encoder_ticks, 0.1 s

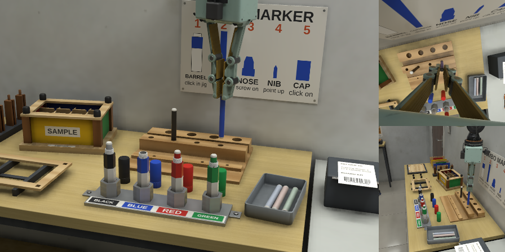R joints 21 62 45 0 72 0, 1021 -379 182, 1 0 -100, -35 -94 0, 11. Torso joints 144. Camera -163 -594 508, 92 23 -33, 25 -97 2
2286,2753,2563,2048,2868,2046,11,144

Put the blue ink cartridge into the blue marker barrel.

2286,2726,2556,2048,2909,2046,8,144
